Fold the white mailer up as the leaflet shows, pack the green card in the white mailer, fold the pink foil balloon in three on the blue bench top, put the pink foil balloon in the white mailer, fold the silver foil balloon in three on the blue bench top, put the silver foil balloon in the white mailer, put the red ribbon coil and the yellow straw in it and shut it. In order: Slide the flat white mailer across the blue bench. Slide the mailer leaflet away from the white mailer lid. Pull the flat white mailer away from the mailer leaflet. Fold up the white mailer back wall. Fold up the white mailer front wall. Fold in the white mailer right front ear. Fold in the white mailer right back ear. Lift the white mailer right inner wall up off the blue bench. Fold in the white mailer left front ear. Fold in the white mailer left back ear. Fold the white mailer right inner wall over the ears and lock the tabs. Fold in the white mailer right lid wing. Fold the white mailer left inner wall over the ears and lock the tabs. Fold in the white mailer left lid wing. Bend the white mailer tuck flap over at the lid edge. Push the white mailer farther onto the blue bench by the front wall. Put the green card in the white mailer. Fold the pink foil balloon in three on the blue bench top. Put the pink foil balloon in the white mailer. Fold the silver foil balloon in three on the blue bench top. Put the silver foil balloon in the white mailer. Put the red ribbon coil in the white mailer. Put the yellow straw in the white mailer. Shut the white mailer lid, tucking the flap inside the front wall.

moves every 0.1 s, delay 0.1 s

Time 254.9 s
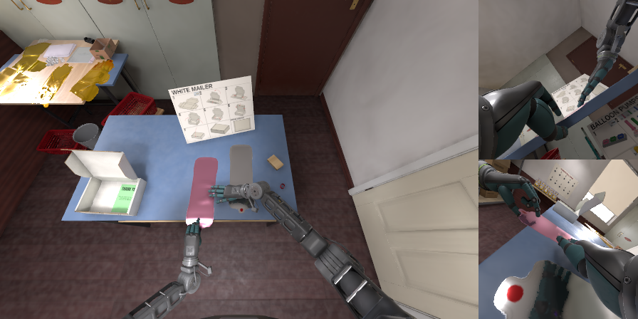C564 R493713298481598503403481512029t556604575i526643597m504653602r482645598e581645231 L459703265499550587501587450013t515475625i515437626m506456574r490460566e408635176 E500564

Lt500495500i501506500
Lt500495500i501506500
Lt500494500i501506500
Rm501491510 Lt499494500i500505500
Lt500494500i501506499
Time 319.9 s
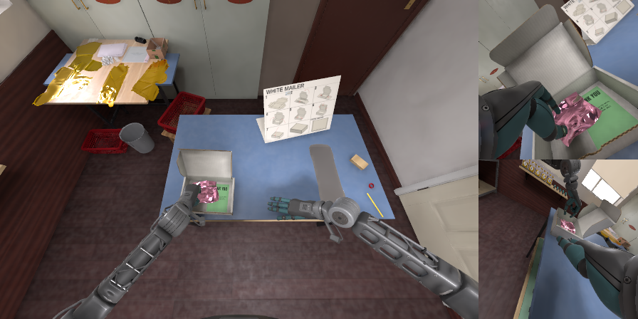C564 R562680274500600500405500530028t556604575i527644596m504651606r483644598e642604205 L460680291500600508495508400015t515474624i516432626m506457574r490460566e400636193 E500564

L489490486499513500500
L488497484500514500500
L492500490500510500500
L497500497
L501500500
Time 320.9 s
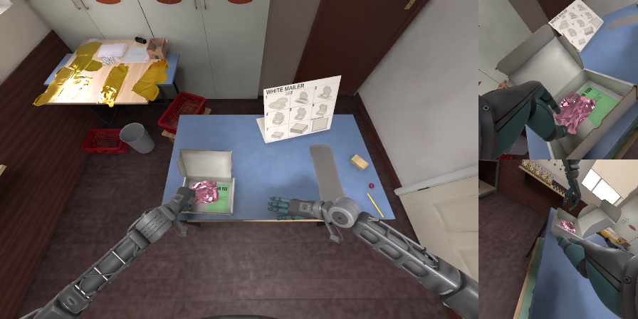C564 R562680274500600500405500530028t556604575i527644596m504651606r483644598e642604205 L456674285502600505475506403015t515474624i516432626m506457574r490460566e386624192 E500564

B500487500
B500480500
B500473500
B500467500
B500461500
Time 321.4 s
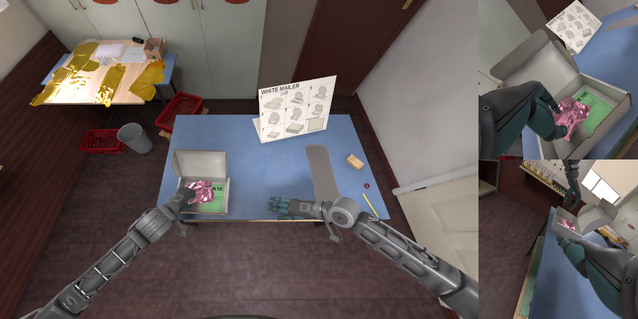C564 R562680274500600500405500530028t556604575i527644596m504651606r483644598e642604205 L455674285501600505475506403015t515474624i516432626m506457574r490460566e387624192 E500564

B500455500
B500449500
B500444500
B500440499
B500437499
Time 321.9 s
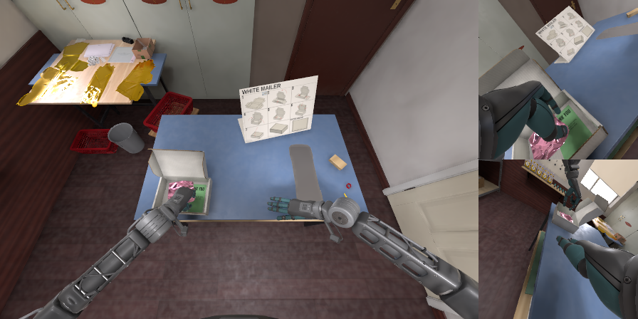C564 R562680274500600500405500530028t556604575i527644596m504651606r483644598e642604205 L456674285502600505475506403015t515474624i516432626m506457574r490460566e386624192 E500564

B500434500
B500431500
B500429500
B501427500
B501426500
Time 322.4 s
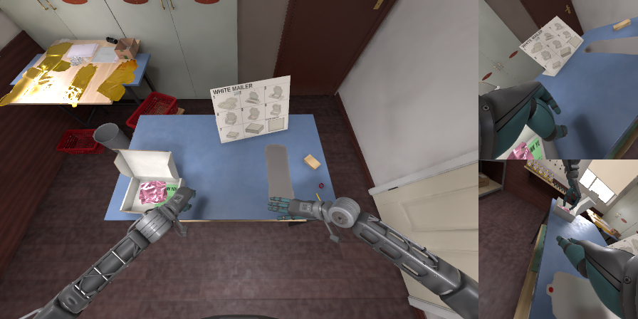C564 R562680274500600500405500530028t556604575i527644596m504651606r483644598e642604205 L456674285502600505475506403015t515474624i516432626m506457574r490460566e386624192 E500564

B500426500
B500427500
B500429499
B500431499
B500433500
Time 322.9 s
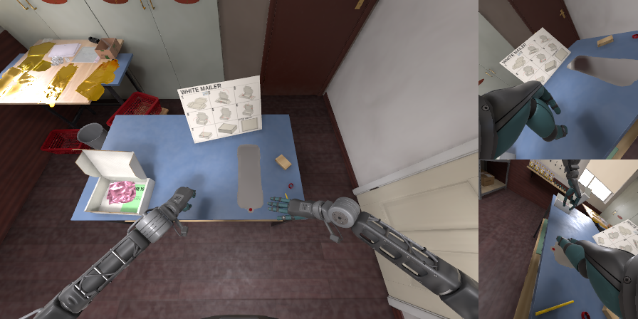C564 R562680274500600500405500530028t556604575i527644596m504651606r483644598e642604205 L456674285502600505475506403015t515474624i516432626m506457574r490460566e386624192 E500564

B500436500
B501439500
B501444500
B500449500
B500454500
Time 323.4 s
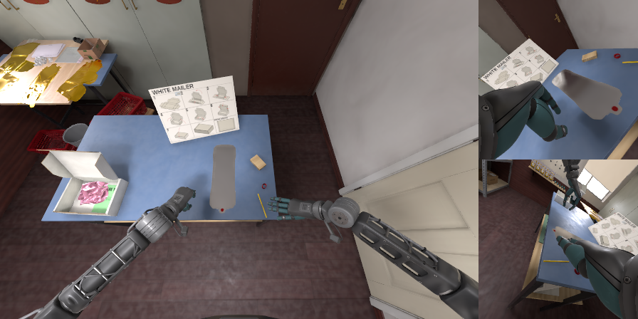C564 R563680274500600500405500530028t556604575i527644596m504651606r483644598e642604205 L456674285502600505475506403015t515474624i516432626m506457574r490460566e386624192 E500564

B500459500
B500466500
B500472500
B500479500
B500485500
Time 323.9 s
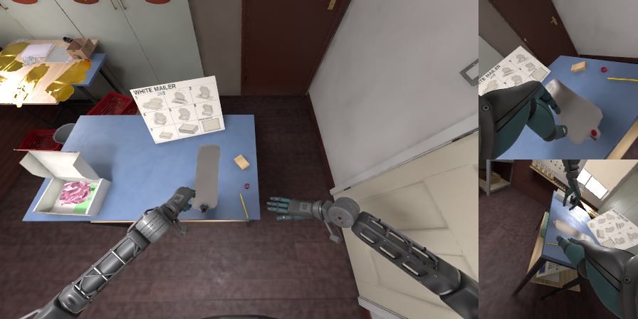C564 R563680274500600500405500530028t556604575i527644596m504651606r483644598e642604205 L456674285502600505475506403015t515474624i516432626m506457574r490460566e386624192 E500564

B500492500
hold
hold
hold
hold
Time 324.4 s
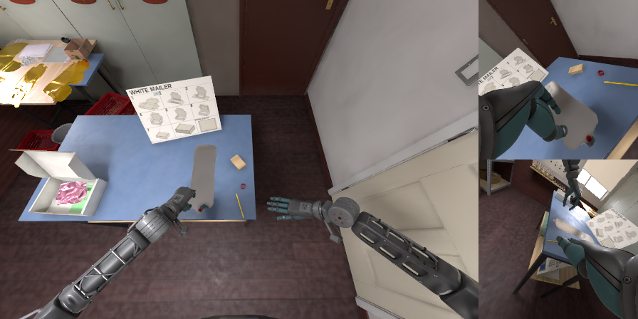C564 R562680274500600500405500530028t556604575i527644596m504651606r483644598e642604205 L456674285501600505475506403015t515474624i516432626m506457574r490460566e387624192 E500564

hold
R481502511500498501500 L501501496500497500500t500511500i499489499
R461503522500497501500 L501503493500495500500t500521500i499480499
R450502527501496502500 L501503491500494500500t500519500
R451502527501496502500 L501502492500494500500i500489500
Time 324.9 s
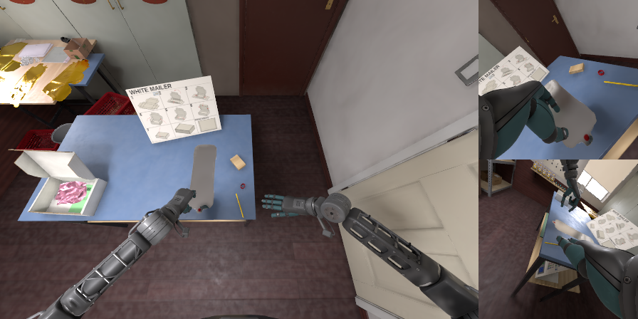C564 R555680278499600500404499527028t556604575i527644596m504651606r483644598e636614209 L456675283501600505479505402028t515483625i515423625m506457574r490460566e388625190 E500564

R453503527500496501500 L503503491500493500500
R453503527500496501500 L502503491500493500500
R452503527501496502500 L502503491500494500500
R453503526501496502500 L502503491500494500500
R453503526501496502500 L502503491500493500500
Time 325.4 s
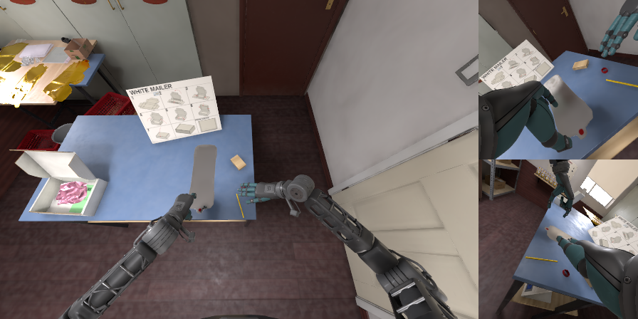C564 R529682292496600500402497520028t556604575i527644596m504651606r483644598e615632225 L457676279501600505491505401046t515495624i515411625m506457574r490460566e393628183 E500564

R453503526501496502500 L502503492500493500500
R453503526501496502500 L502503492500494500500
R457503525501497502500 L502503492500495500500
R473502515501498501500 L501502494500496500500
R491501505
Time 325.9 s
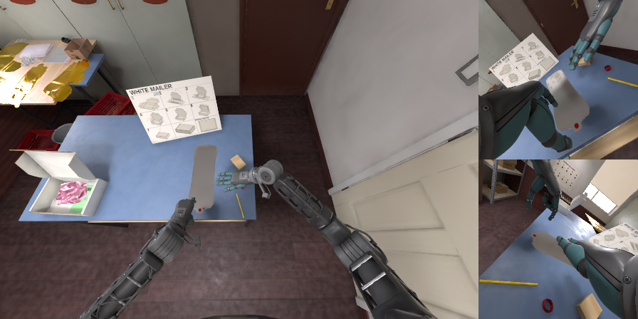C564 R503684306493600501401493513028t556604575i527644596m504651606r483644598e593637242 L458677274500600505503505400046t515495624i515411625m506457574r490460566e399630177 E500564

R501500500
R501499500
hold
hold
R491514509500500503500 L500504494507500500500t500497500i500502500
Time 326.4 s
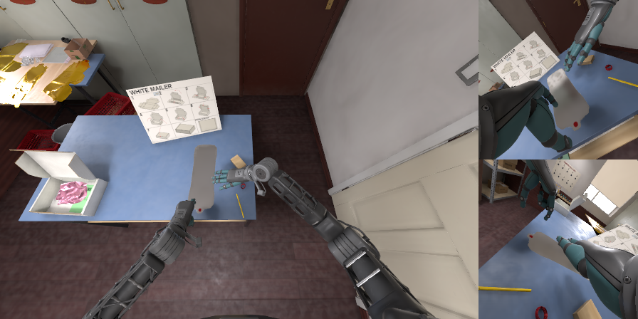C564 R501684308493600501401493512028t556604575i527644596m504651606r483644598e591637243 L458678274500600505504505400046t515495624i515411625m506457574r490460566e399630177 E500564

R482527519500500505500 L500507487514501500500t500492500i500507500m500500498r500499498
R477533521501500506500 L500509482517501501500t500498500i500502500m499500500r500499500
R478532520501500506500 L500508483518501501500t500494500i500506500m500500498r500500499e511482462
R486531515501500504500 L502509483518501500500t500501500i500499500m500500501r500500501e516483462
R493531509501500502500 L500509484517501500500e523485463
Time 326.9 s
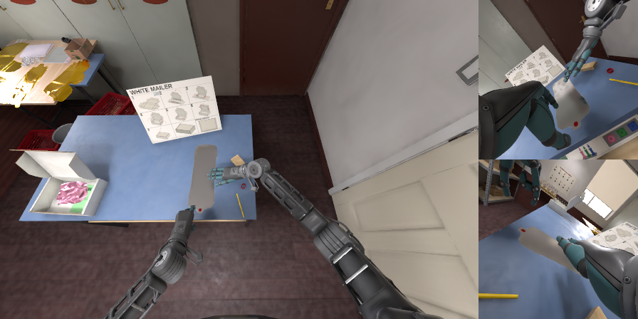C565 R492697316485599501402485512028t556604575i527644596m504651606r483644598e579638247 L458681268499596528503528404039t515490624i515416625m506457574r490459565e402623162 E500564

R497531502 L499510483517501500500i500498500r500500501e520488471
R500529500 L500511484516501501500e509492485
R501522500 L500513487517500501500e499498499
R502515499 L500514489518500500500e493504510
R503509490500500500500m500502497 L501517490518501500500
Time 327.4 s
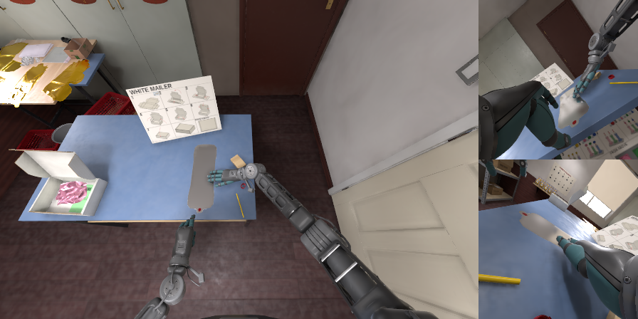C564 R490711318483598502402483512029t556604575i527644596m505653603r483644598e570638249 L458686261498583555502555417040t515491624i515415625m506457574r490460566e408618151 E500564

R502506479 L500520490518501500500
R502504472m501501498 L500521491517500500500
R502503471499499498500m501500499 L501521493516500500500
R502503471m501500499 L501520502513500500500
R502503472m502499499r500500501 L500518511510500500500
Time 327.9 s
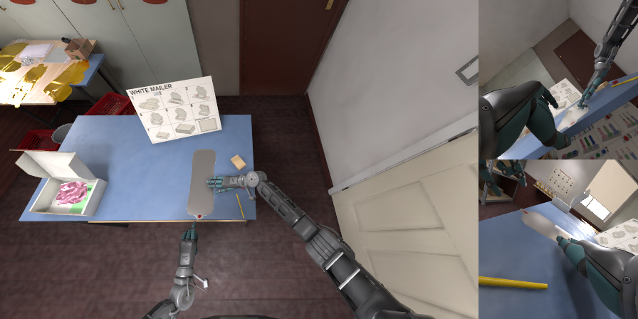C564 R491713309481598503403481512031t556604575i527644596m503656599r482645597e575641241 L458696257498561579501579439040t515491624i515415625m506457574r490460566e407626160 E500564

R502503472500498498500 L500516519507500500500
R502502473i500499501m502499499 L500514522505500500500
R501502481m501497502r500499501 L500509516503500500500
Ri500498502m500497503r500499500
Ri500498503m500496503r500499501
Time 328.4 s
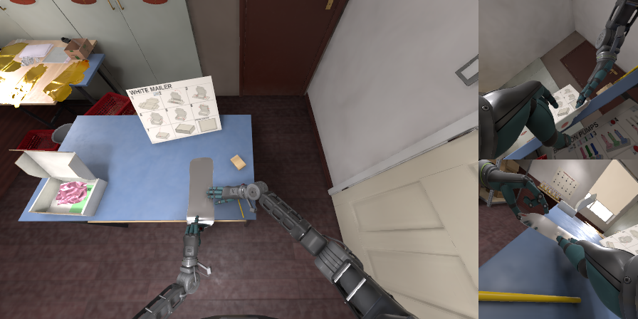C564 R491713297482598503402481510031t556604575i527645595m505656597r482647596e581644233 L459703265498550587501587450040t515491624i515415625m506457574r490460566e413635170 E500564

Rm500497504r500497503
Ri501498503m500496506
Ri501497503r501497503
R501502498
hold
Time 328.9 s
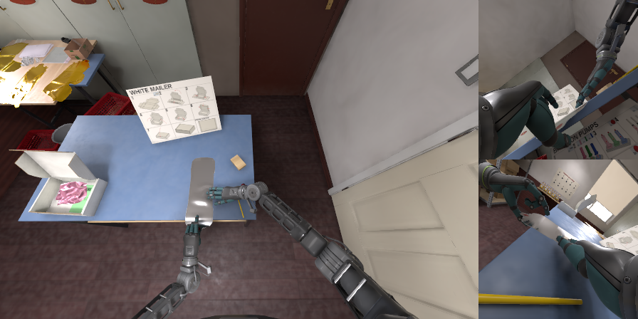C564 R491713296481598503402481510030t556604575i527644597m505654599r482645597e581644233 L458703266498550587501587450040t515491624i515415625m506457574r490460566e413635171 E500564

Ri500498502m500497505 L500500500
Lt500497500i500502500
Rm500497504 Lt500495500i500505500
Rm500495505 Lt500495500
Rr500499501 Lt500496500i500505500
